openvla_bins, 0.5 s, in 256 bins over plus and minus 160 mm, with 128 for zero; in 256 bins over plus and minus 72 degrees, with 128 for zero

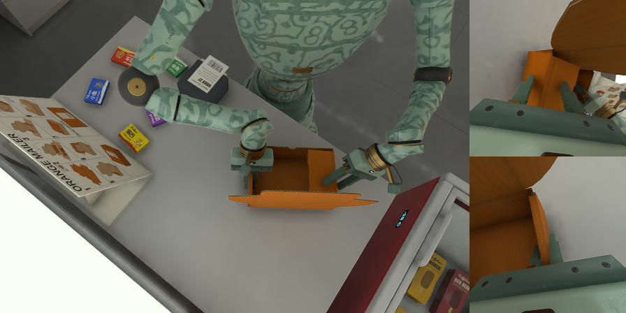R 44 80 965, -3 75 66, -100 -4 0, 8. L 274 73 910, -61 52 60, -77 -23 -60, 53. Base. Camera 970, 1 -32 -95

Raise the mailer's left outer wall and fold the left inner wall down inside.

128 128 128 128 128 128 0 122 131 143 114 167 108 106 128 128 128
